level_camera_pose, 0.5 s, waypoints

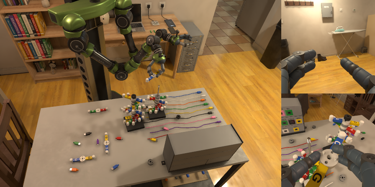R 104 772 929, -28 50 -82, -96 -22 19, 23, tips 0 -21 145, 12 15 145, -12 23 147. L 401 738 1295, 100 2 -5, -5 14 -99, 43, tips 0 31 145, 12 -30 146, -12 -30 146. Base. Camera 1837, 2 72 70, 100 -2 0
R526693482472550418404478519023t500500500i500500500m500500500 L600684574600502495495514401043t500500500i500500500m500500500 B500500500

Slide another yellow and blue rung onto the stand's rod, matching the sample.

R531693480475550417404479517011t500502500i500503501m500494499 L600684574600502495495514401044m500501500
